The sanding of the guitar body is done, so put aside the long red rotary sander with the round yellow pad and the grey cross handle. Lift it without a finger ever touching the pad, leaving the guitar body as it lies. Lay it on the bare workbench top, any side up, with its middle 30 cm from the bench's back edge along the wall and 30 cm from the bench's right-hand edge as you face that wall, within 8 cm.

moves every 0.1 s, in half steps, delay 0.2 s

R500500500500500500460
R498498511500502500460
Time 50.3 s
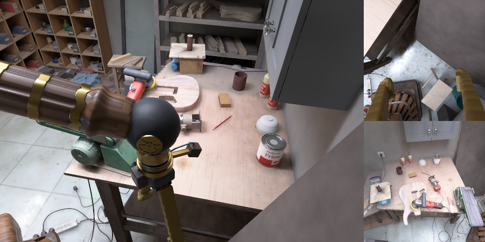C541 R486655328500600500555500416140

R492498531502504499460
R486498556504506501500
R480496580507508502460
R477496596507510502460
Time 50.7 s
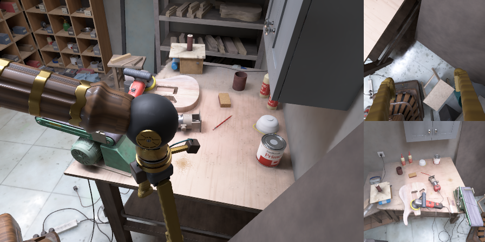C541 R485654332500600500553500415131

R476496603507510502460
R475498605509512501461
R475498605509512501500
R475496605509512501500
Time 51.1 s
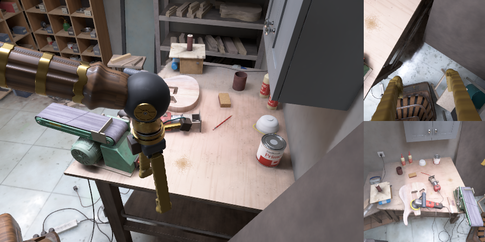C541 R480654356500600505545504411092

R475496607510512503500
R475496607511512502500
R475498605511512500500
R473496606511512500500
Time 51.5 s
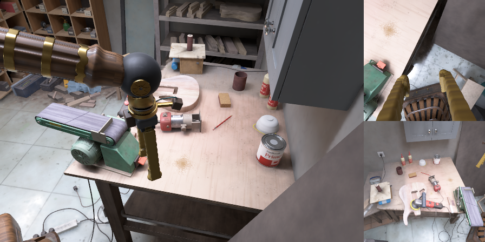C541 R475653376499600508538508408070

R475498607510510503500
R475498607510510503500
R475498607511512502500
R475498605511512500500
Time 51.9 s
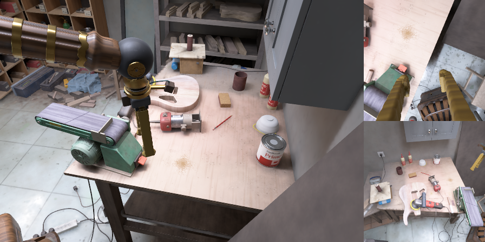C541 R469653402500599514529513405070

R476500604511512500500
R475498607511512502500
R475498607511512502500
R475500607509512501500
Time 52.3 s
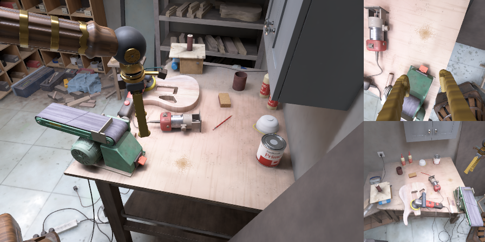C541 R464653424501598519520518404070

R475500605509512501500
R475502605511510502500
R477500606511510502500
R477500606510512503500
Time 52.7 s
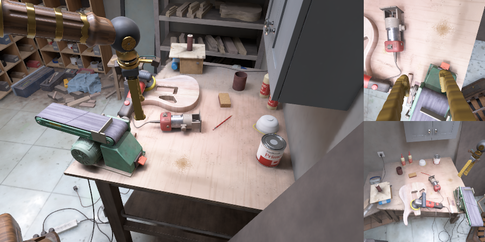C541 R458653447502597524512523403070

R475500607509512501500
R475502607511512500500
R475500605511512502500
R476500604511512502500
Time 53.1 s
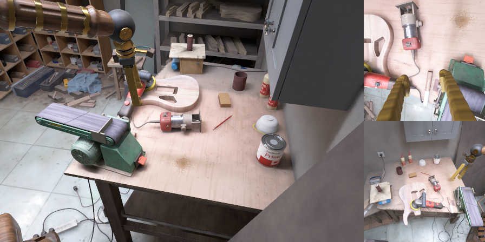C541 R454653467504596527504527404070

R476500604509512501500
R477500606509510501500
R475500607511510500500
R475502607511512500500
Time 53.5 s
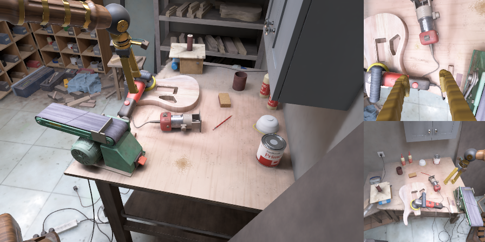C541 R448653492506595532495532406070

R476502604509512501500
R478504604511512502500
R479508606511512502500
R481516605511512500500
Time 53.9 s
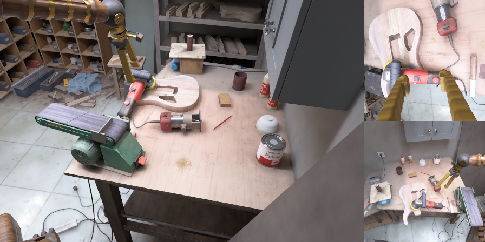C541 R444653513508593536487536408070

R485528604511514500500
R488538596511514502500
R495552585511514502500
R500552564511514500500
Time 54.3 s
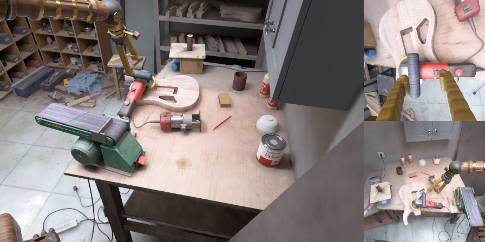C541 R439659537511591541476542412070

R504544541508510499500
R506528521506506500500
hold
hold
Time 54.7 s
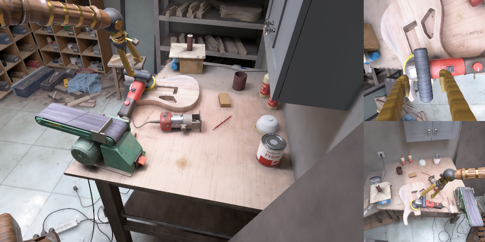C541 R440668548514589544469546417070

hold
hold
R499510509
R499524520
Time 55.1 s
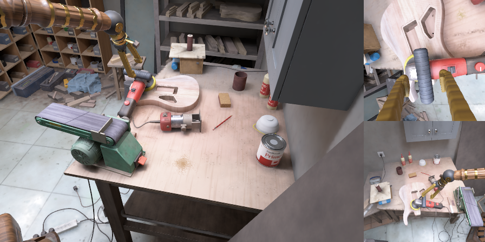C541 R440669548514588545469547417070

R500542530
R505552532
R507556531
R507546525
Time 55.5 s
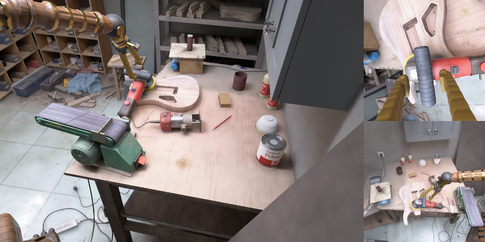C541 R440677553514589544469546417070

R504536518502500499500
R503524514
R503512508
R501504502
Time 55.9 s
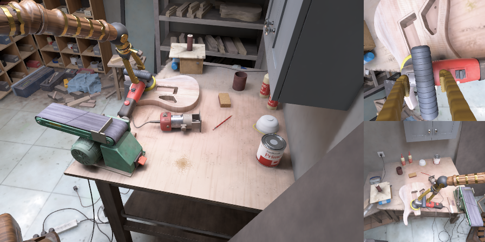C541 R442685557514588545469547417070

hold
hold
R500500500500502500460
R500500500500500500460
R500500500500500500460
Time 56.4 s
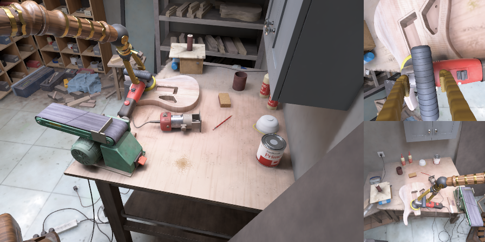C541 R442685558515588545469547417070

hold
hold
R499498498500500500465
hold
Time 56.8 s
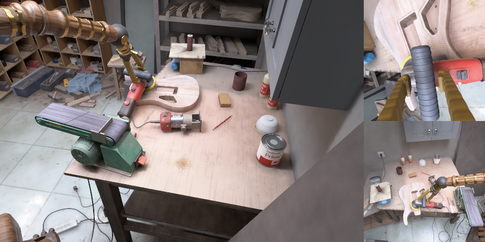C541 R442686558515588545469547418059

hold
hold
hold
R501496502
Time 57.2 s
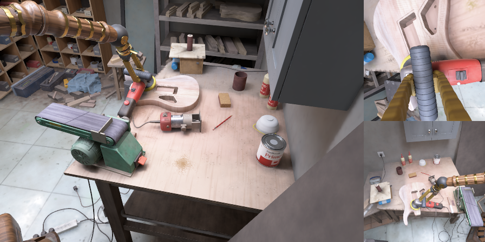C541 R442686557515588545469547418038

R498488494506500498500
R495476485511500496500
R491460476515500495500
R490444467519500493500
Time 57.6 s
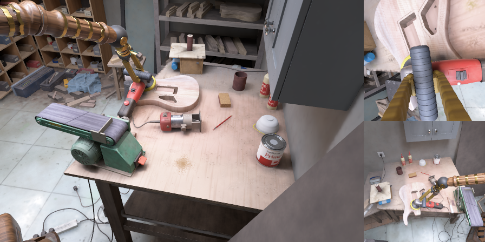C541 R441686557516587547469549419038

R488426462519500493500
R489400459517502494500
R494386472508510497500
R501390485498518501500
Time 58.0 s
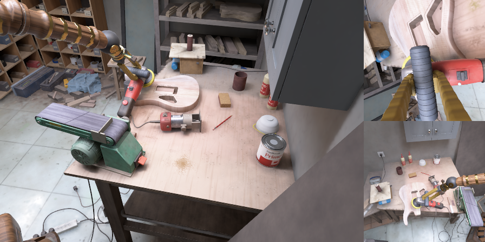C541 R439676550520577560472563428038

R507416495496528501500
R509438495502532499500
R507454495504532501500
R507456491501534504500
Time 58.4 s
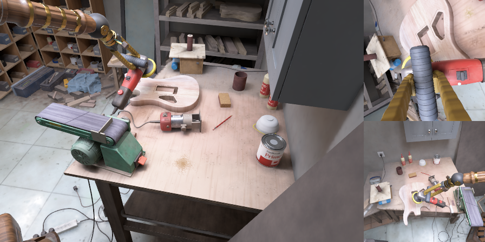C541 R440658547531577556462564433038

R507458491497536503500
R509456495499536503500
R508458493503536501500
R508458493503536501500
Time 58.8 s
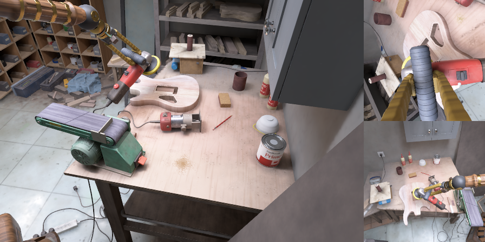C541 R442652545546577545446564446038

R507458491501536502500
R508458493501536504500
R508460493503532501500
R505466496503524501500
